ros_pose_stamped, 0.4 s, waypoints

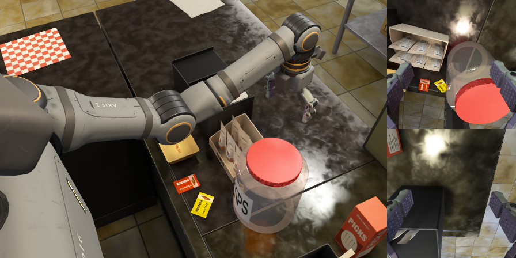R 641 -218 174, 0 0 -100, 0 -100 0, 106. L 650 255 270, 5 -1 -100, 28 -96 3, 106. Camera 202 -228 937, 23 60 -77, 91 -40 -4
right_pose: {position: {x: 0.6408, y: -0.2176, z: 0.1742}, orientation: {x: -1.000, y: 0.000, z: 0.001, w: 0.000}}
right_gripper: {position: 0.1060}
left_pose: {position: {x: 0.6497, y: 0.2546, z: 0.2704}, orientation: {x: 0.990, y: 0.141, z: 0.024, w: 0.011}}
left_gripper: {position: 0.1060}

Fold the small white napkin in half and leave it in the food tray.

right_pose: {position: {x: 0.6411, y: -0.2166, z: 0.1748}, orientation: {x: -1.000, y: 0.000, z: 0.001, w: 0.000}}
left_pose: {position: {x: 0.6198, y: 0.3553, z: 0.2554}, orientation: {x: 0.940, y: 0.340, z: 0.027, w: 0.017}}
left_gripper: {position: 0.0690}
